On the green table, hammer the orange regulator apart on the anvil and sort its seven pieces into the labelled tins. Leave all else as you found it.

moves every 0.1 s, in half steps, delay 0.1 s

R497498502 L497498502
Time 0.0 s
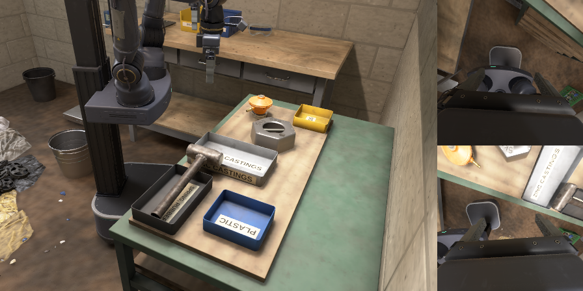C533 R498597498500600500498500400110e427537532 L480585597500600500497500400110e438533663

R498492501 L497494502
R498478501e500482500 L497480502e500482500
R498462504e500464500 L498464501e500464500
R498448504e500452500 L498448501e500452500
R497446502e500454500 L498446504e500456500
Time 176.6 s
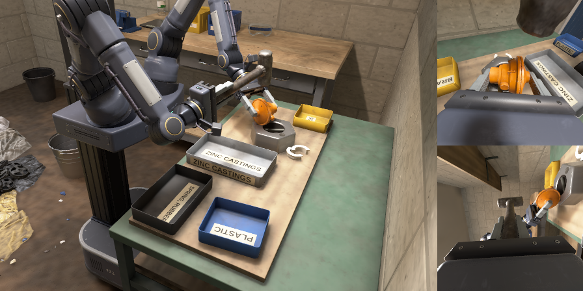C533 R512587462564481574513598514025e428538439 L543626494551547428418500442081e494530570

R517710510455500538500e553534478
R519654514467500530500e535518491
R503434508523500480500e485486503
R488326496545500462500e451462514
R476324490551498454500e459476504
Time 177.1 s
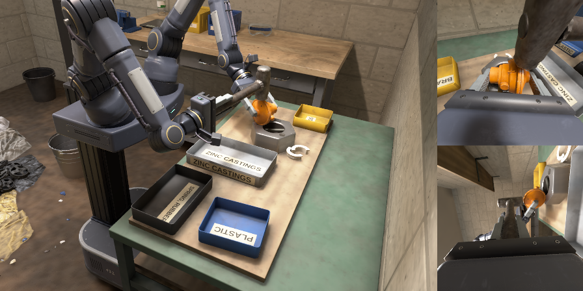C533 R512598462565493575504600505025e431540439 L543626494550547427418499443081e494530571

R495526496504496495500e510512486
R517706508455500538500e553532481
R518648516469500529500e533516492
R502436511521500481500e485486503
R486328497546500461500e453466513
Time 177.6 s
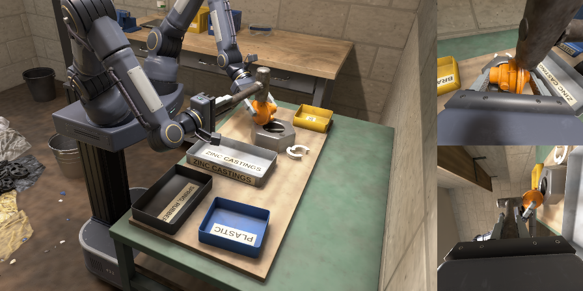C533 R512603462565495576504600503025e433542438 L543626495551547428418499442081e494530570

R476326490549498455500e459476504
R494526495504498495500e510512486
R516708509455498538500e554534480
R518646516469500529500e535516491
R503436512521498481500e487486502
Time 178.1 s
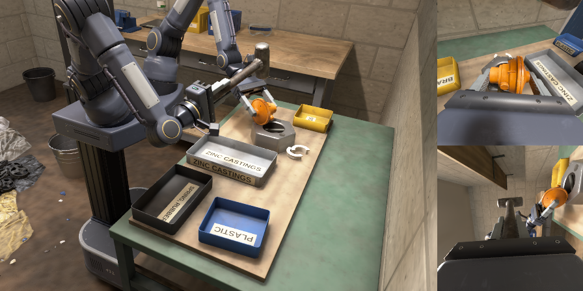C533 R511599461565492576505600506025e432541438 L543626495551547428418500442081e494530570

R487328495545500462500e453466513
R476322490551498454500e457476505
R493526497505498497500e512512485
R516704509457498539500e553532481
R519648514469500529500e535518491
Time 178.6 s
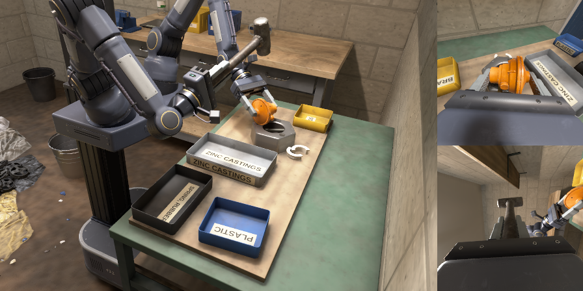C533 R510581461562472573520596521025e428538439 L543626495551547428418500442081e494530570

R502432511521500478500e485488503
R487326499545502462500e450462515
R474296491557498449500e452472508
R480378485541496465500e477490499
R492452491e490492500
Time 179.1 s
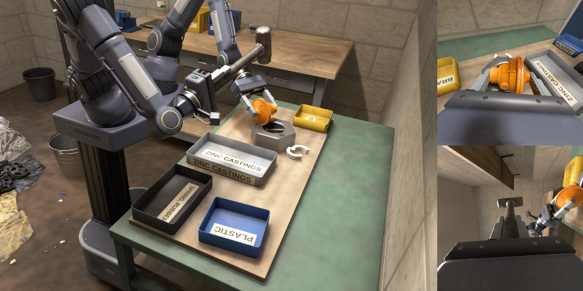C533 R510577461562468572521595524025e426537440 L543625495551546427418500442081e494530570

R498492501e497496499
R499494503e501498497
Re501504494
hold
hold
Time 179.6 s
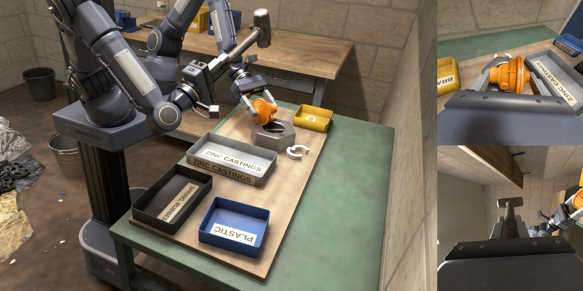C533 R509572459561465571523594526025e425536441 L543625495551547428418500442081e494530570

hold
hold
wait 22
R505492494514500495500 L500506500
R514518488511502502500 L502508499
R521644503480502528500
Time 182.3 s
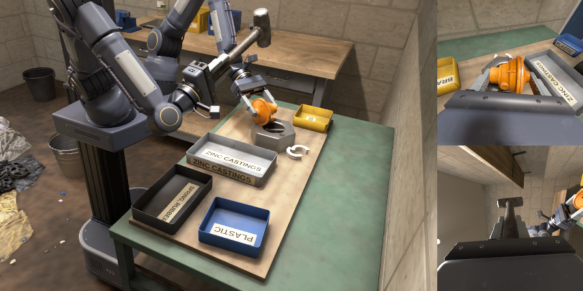C533 R509573459560464571523593528025e425536440 L543625495551547428418500442081e494530570

R519748524449498546500
R510650525470496527500
R503424508525500476500
R492326488546502464500
R483324482549502455500
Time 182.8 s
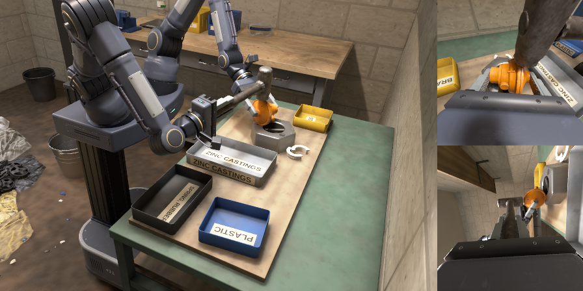C533 R513599460566491575502600510025e432541437 L544625494551546427418499443081e494530570

R492526498503498498500
R508704519454496539500
R510644522467496530500
R504436509520500479500
R493326490546504464500e459462518
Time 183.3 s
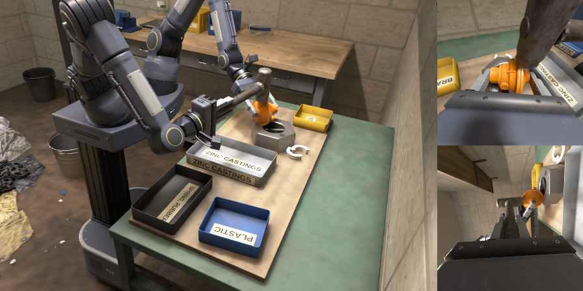C533 R513603461565494576502600507025e433543436 L544625494551546427418499442081e494530570

R483320482550502456500
R493526497503498498500
R508704519457496536500
R510644522469498529500
R504432509520500479500
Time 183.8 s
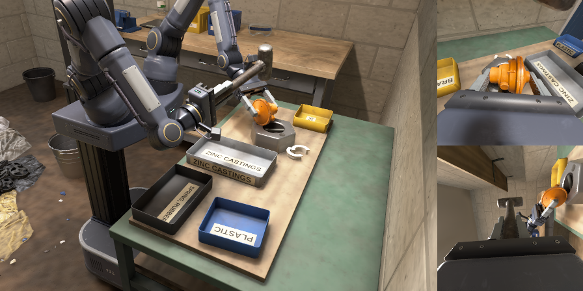C533 R512600460565491575502600510025e432542437 L544625494551546427418500442081e494530570

R494326487543502464500
R483326482549502455500
R492524498505498497500
R506706520457498539500e555526492
R510648522467498530500e537510501
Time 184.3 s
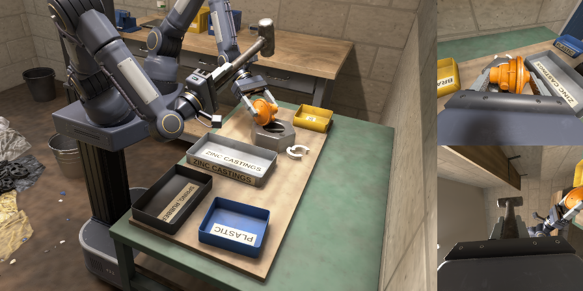C533 R511582458563470572518595525025e428540437 L544625494551546427418500442081e494530569

R504438509518500480500e491484508
R495330489546502461500e455470509
R485324481551500454500e461478503
R493528497505498497500e509512484
R508704519455496538500e549530483
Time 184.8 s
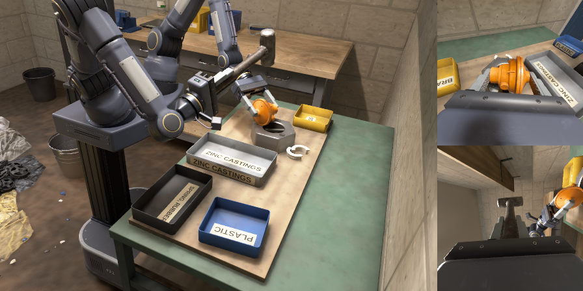C533 R511579459563469571518595526025e427538439 L544625494551546427418499442081e494530570

R510644522470498527500e532516493
R503432508521500478500e487490502
R495326489545502462500e453466513
R484298480557500449500e457474505
R484378480541498465500e479490497
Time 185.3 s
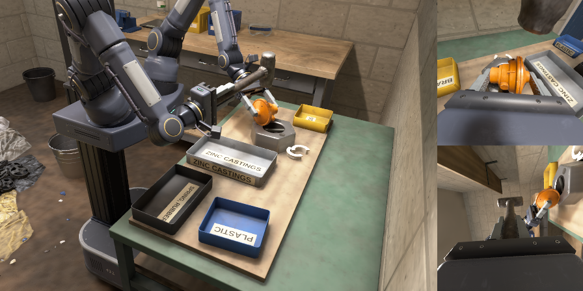C533 R513587460566481573510598517025e428538439 L544625494551546427418499442081e494530570

R495448489e488492501
Re494500499
R499492503
hold
hold
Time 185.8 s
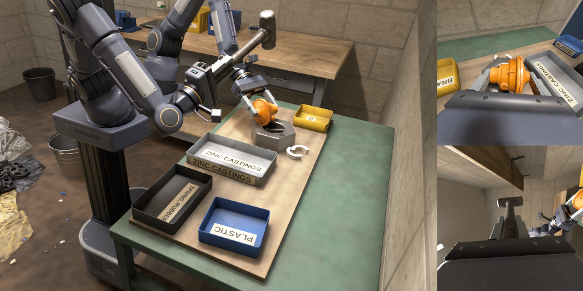C533 R511573457562464569520593530025e425537440 L544625494551546427418499442081e494530570

hold
hold
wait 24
R513640515475496524500
R520756525448492548500
R518672519469494533500
